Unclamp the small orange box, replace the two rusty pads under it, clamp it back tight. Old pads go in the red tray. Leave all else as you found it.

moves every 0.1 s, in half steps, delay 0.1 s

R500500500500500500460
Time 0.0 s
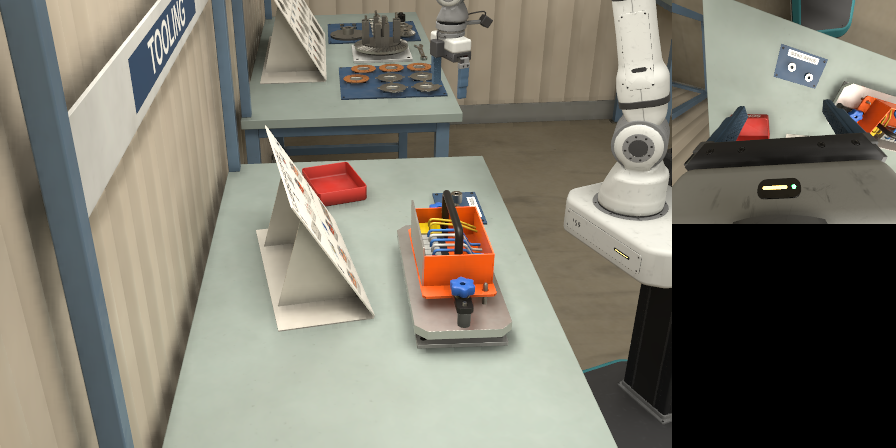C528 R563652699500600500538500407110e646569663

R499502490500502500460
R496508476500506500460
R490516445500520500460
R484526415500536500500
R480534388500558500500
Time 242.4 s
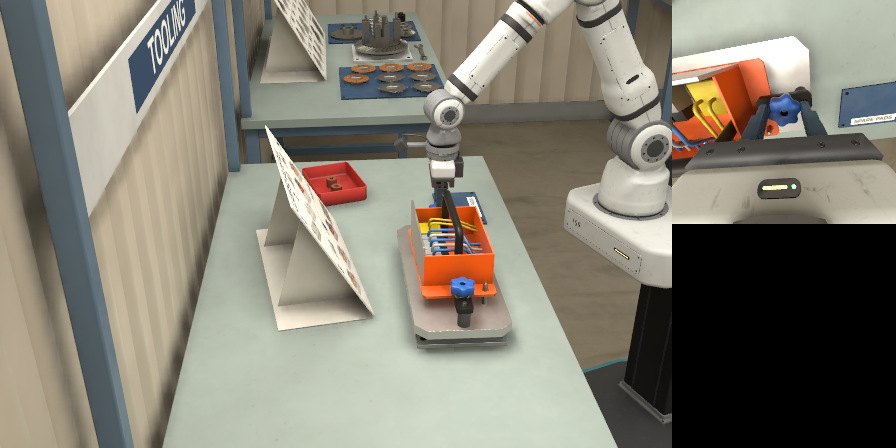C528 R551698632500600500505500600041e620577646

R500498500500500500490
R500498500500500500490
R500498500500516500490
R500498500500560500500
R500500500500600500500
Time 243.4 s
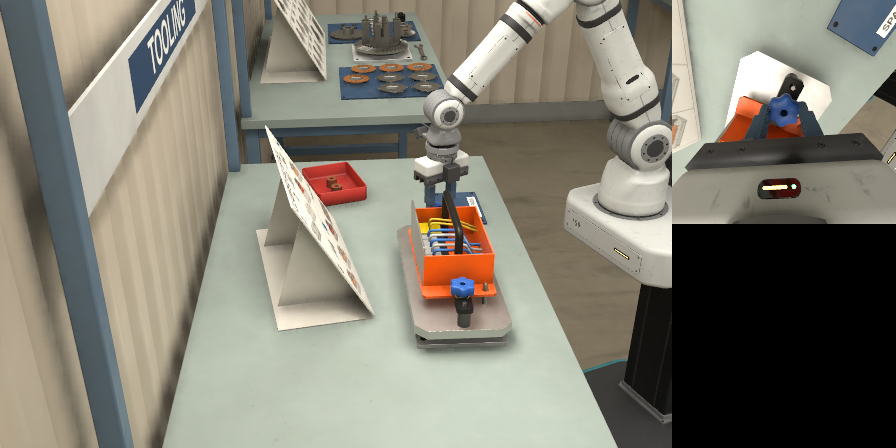C528 R551698632500600500595500531040e620577646

R500500500498622500500
R500500500498622500500
R500500500498624500500
R500500500498624502500
R500500500500622502500
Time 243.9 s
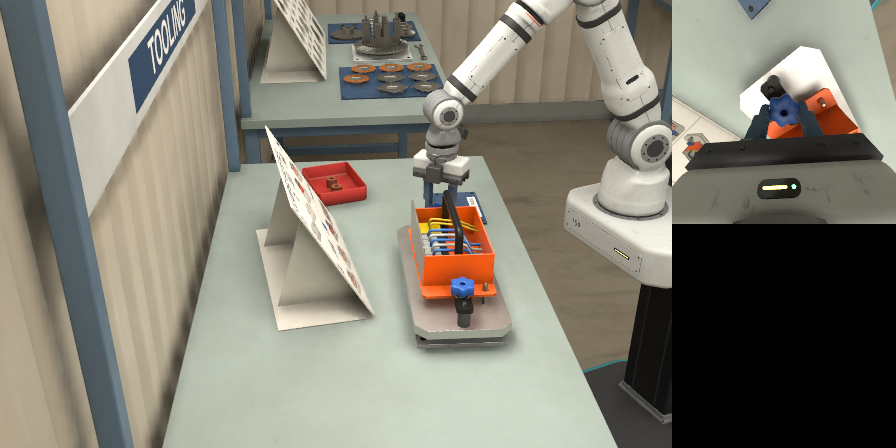C528 R551698632500600500574500432040e620577646

R500500500500622502500
R500500500500622502500
R500500500500622502500
R500500500500610502500
R500498500500580502500
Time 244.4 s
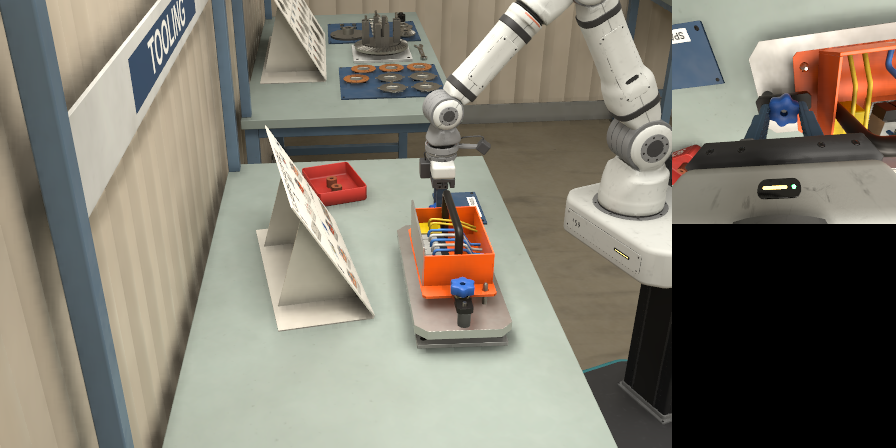C528 R551698632501600500480500402040e620577646

R500498500500554502500
R500498500500540500500
R500498500500538500500
R500498500500538500500
R500498500500538500500
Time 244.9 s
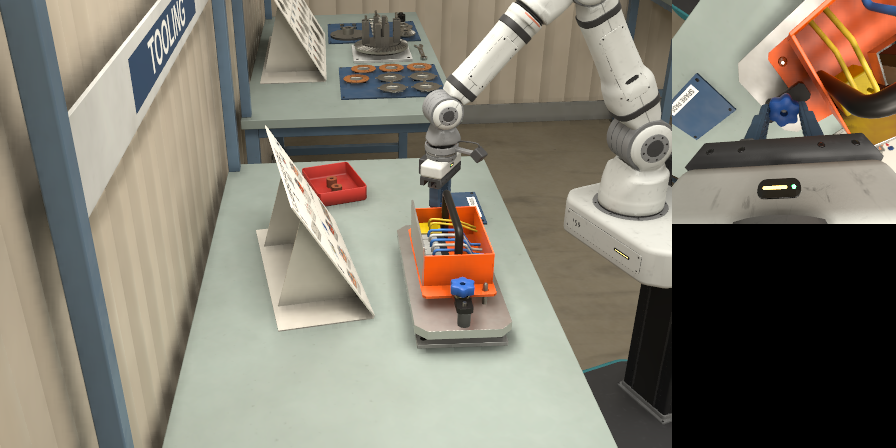C528 R551698632501600500444500417040e620577646

R500498500500538500500
R500498500500538500500
R500498500500540500500
R500498500500540500500
R500498500500540500500
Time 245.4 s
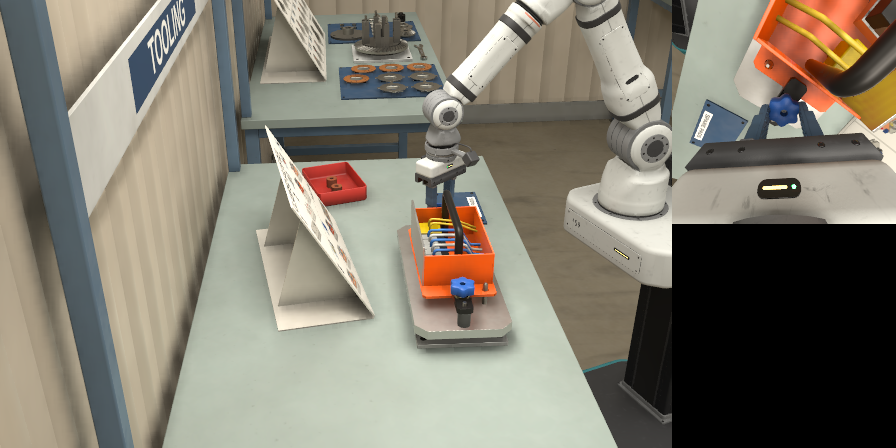C528 R551698632501600500420500439040e620577646

R500498500500536500500
R500498500500528500500
R500498500500520500500
R500498500500518500500
R500498500500518500500
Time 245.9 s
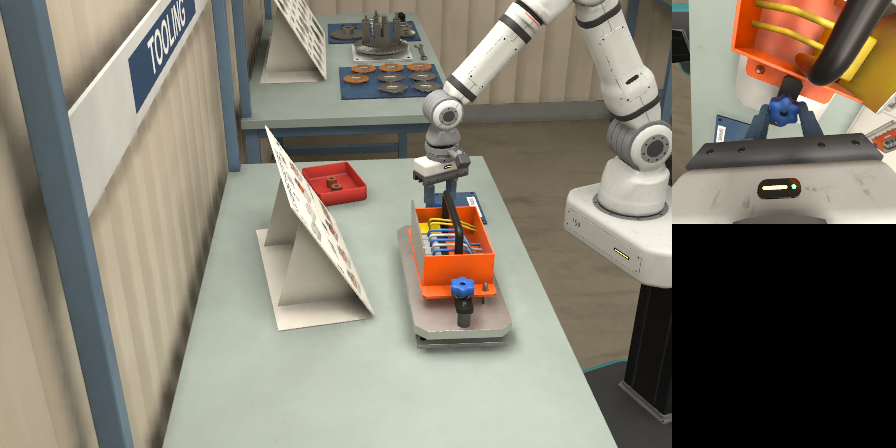C528 R551698632500600500410500456040e620577646

R500500500500496500500
hold
hold
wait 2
R500500500500496500519
hold
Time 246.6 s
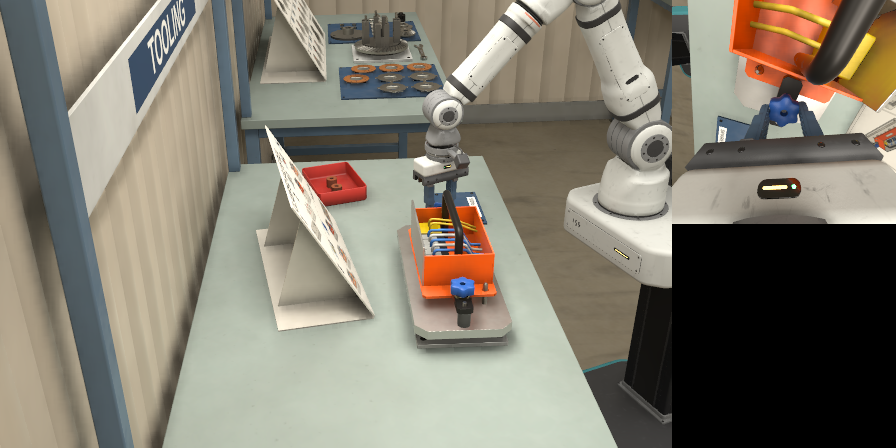C528 R551698632501600500410501456040e620577646

hold
hold
hold
hold
R500494500
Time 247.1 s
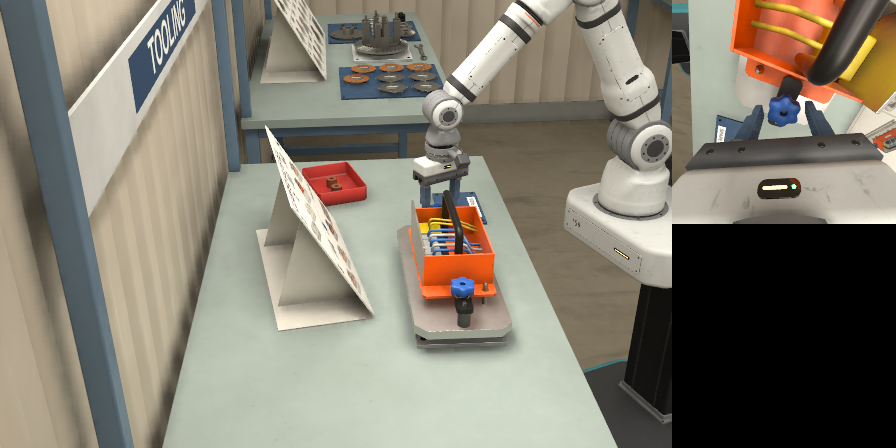C528 R551698632501600500411501455059e620578646

R500480500
R500456496
R501428482
R501408460500500502500
R502406426
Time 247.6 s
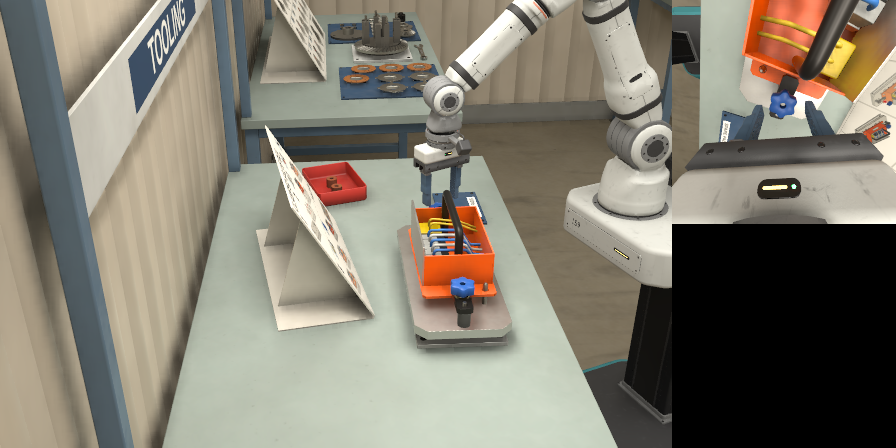C528 R551685628500600500411500455059e627574647

R502418396500496500500
R501436376500484500500
R502452368500470500500
R504464362500450500500
R503470360500436498500
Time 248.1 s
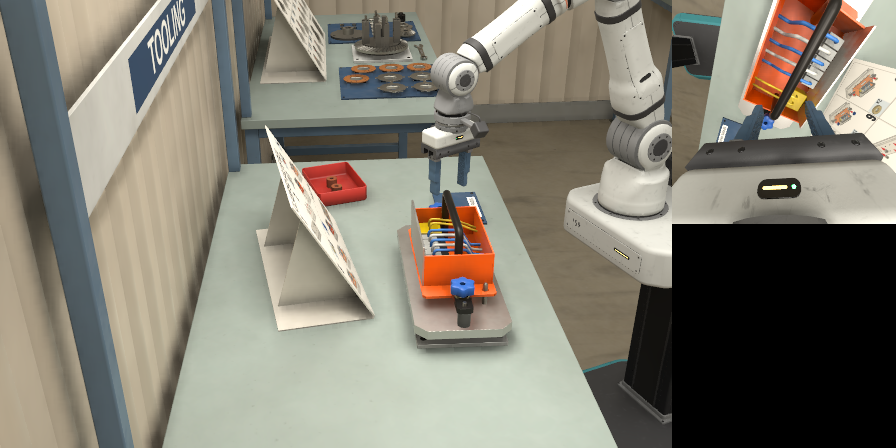C528 R552669598499600501421500438059e629575638

R503474360498424498500
R500480362498420500500
R502492366498418500500
R501518376500422500500
R502564400500428500500
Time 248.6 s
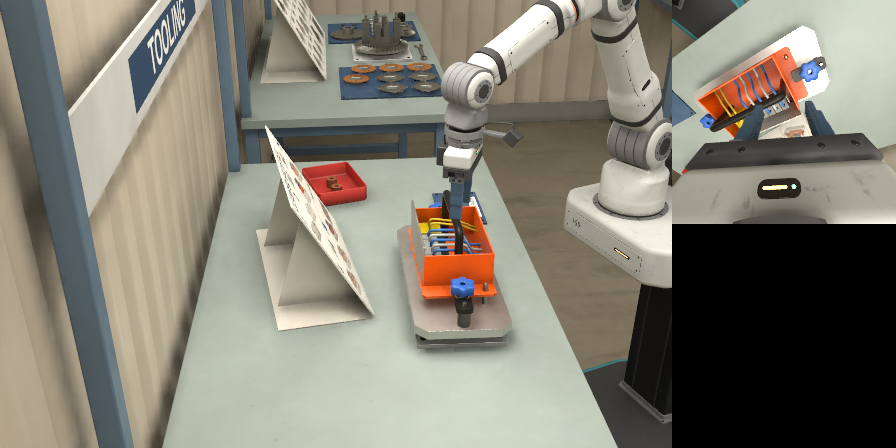C528 R553666565500600501477500403059e622582621

R501600430498436500500
R501616462498450500500
R499610484498466500500
R500592496
R500566500500494500500
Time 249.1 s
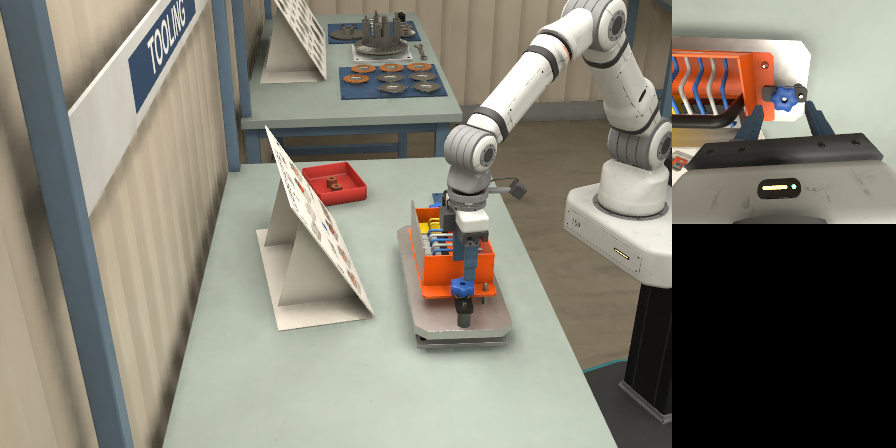C528 R553692554500600500515500401059e615592611

R500540500
R500522502
R500510502
hold
hold
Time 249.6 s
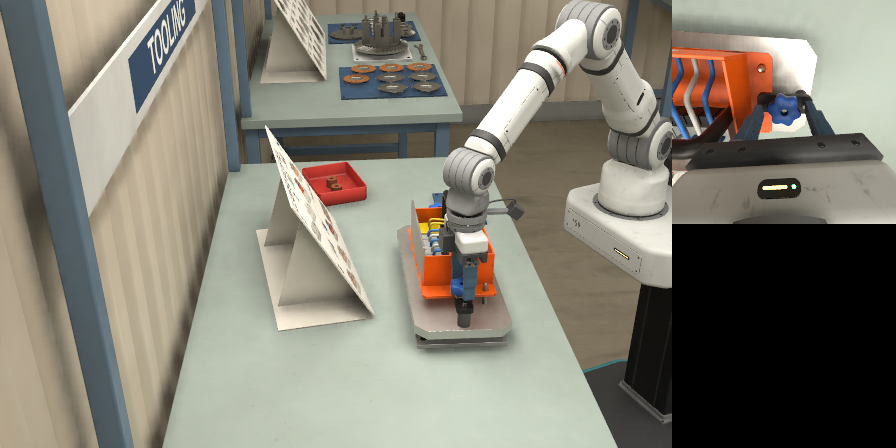C528 R553698555500600500516500401059e613594610

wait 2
R500500500500500500460
R500500498500500500460
R498500498500500500460
R500500500500500500460
R500500502500500500460
R500500500500500500490
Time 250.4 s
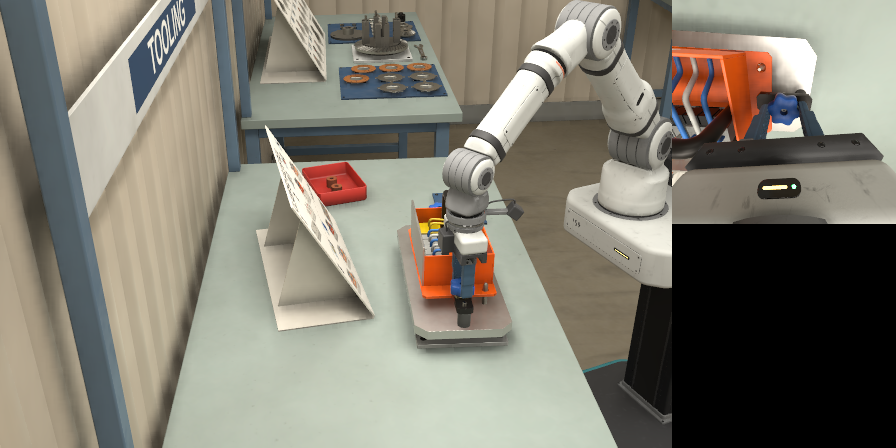C528 R553698554500600500516500401040e613594609

R500500500500500500490
R500500500500504500490
R500500500500516500500
R500500500500532500500
R500500500500542500500
R500500500500542500500
R500500500500534500500
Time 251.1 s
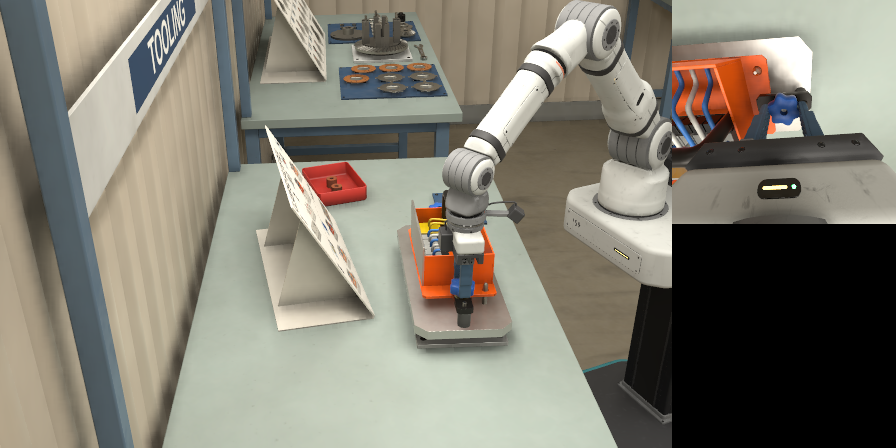C528 R553698554500600500497500400041e613594609

R502500500500526500500
R500500500500498500500
hold
hold
hold
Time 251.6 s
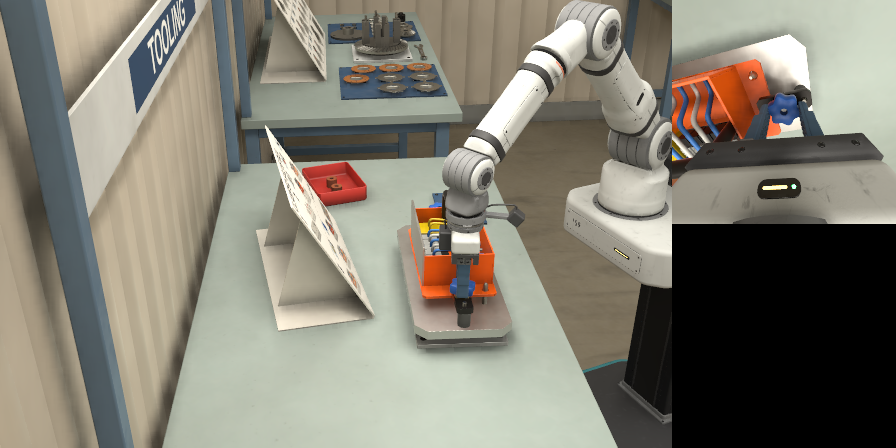C528 R553698554500600500489500401040e613594609

hold
R500500500500496500519
hold
hold
hold
R500498500
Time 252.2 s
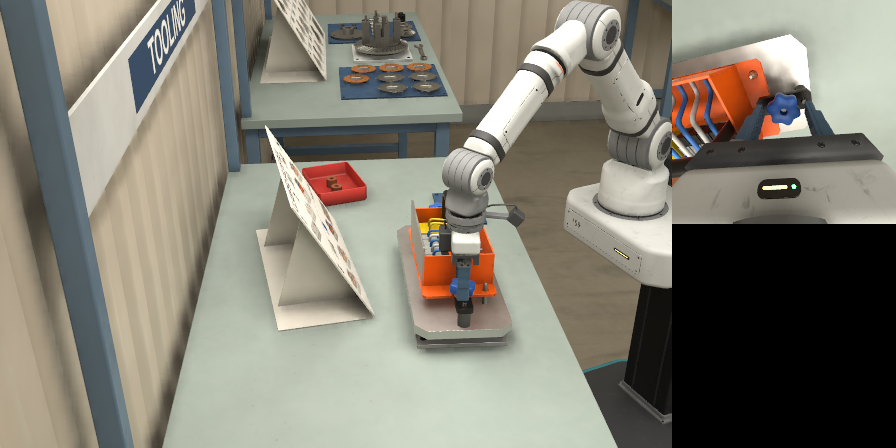C528 R552698554500600500490500400059e613594609

R500488500
R500472500
R502444502
R506418502
R517394507
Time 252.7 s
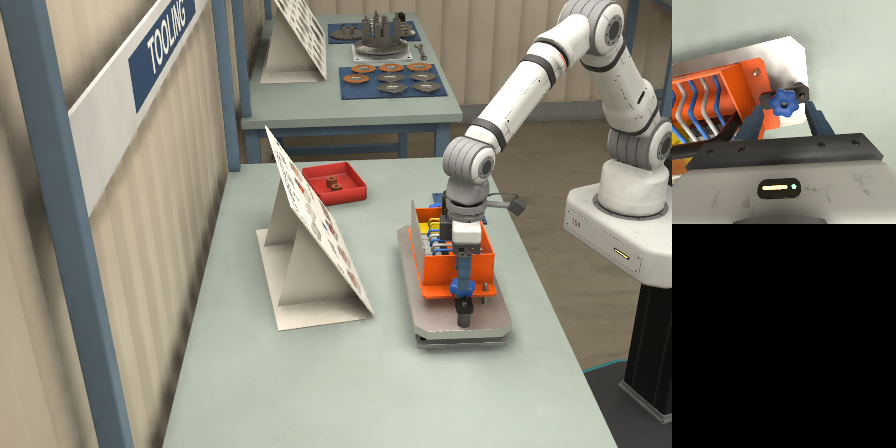C528 R553688555500600500490500400059e616591612

R531382514
R546384526
R560394533500500500500
R564416533
R556434528
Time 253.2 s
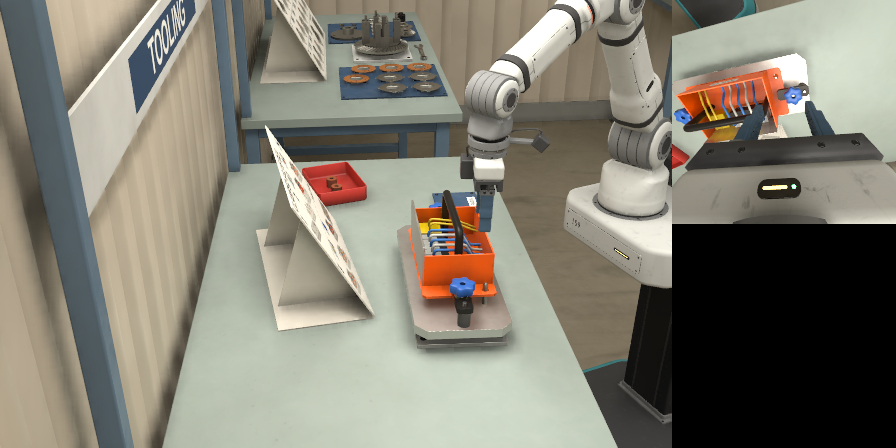C528 R564661561500600500490500400059e630578623

R537458519
R521476512
R510490505
hold
hold
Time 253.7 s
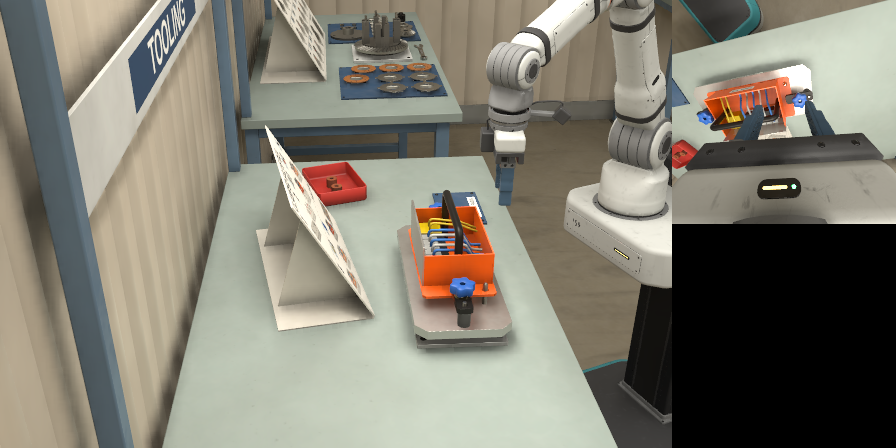C528 R570655563500600500491500400059e635575627

hold
hold
hold
hold
hold
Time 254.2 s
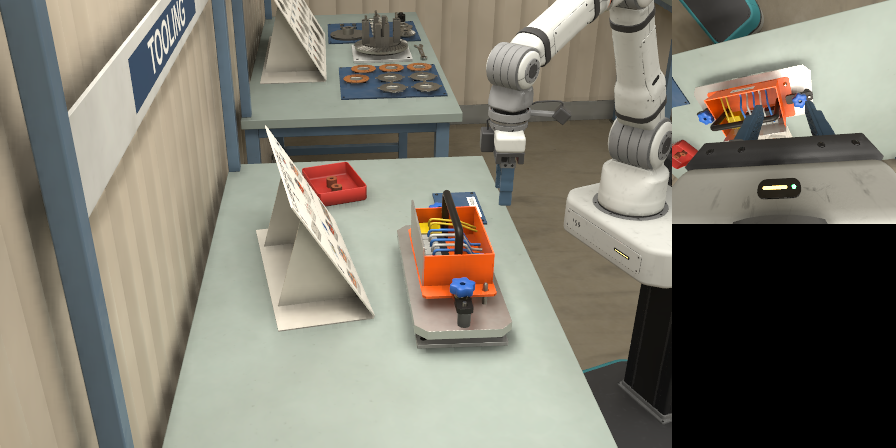C528 R570655563500600500491500400059e635575627

hold
hold
hold
hold
hold
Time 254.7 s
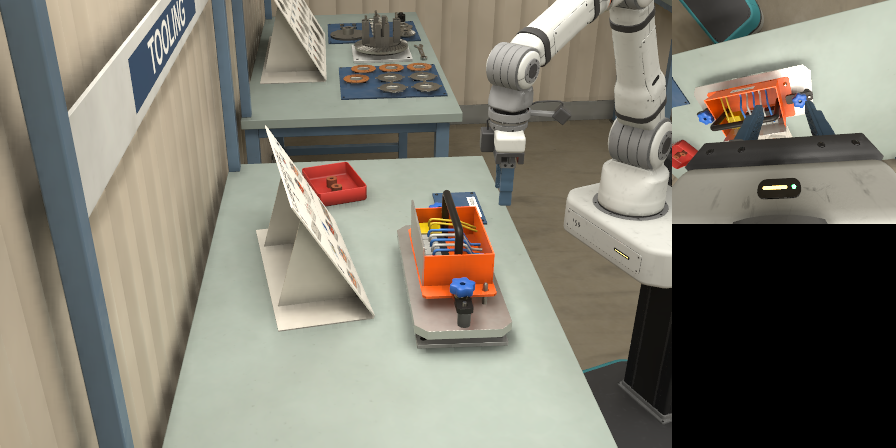C528 R570655563500600500491500400059e635575627

done
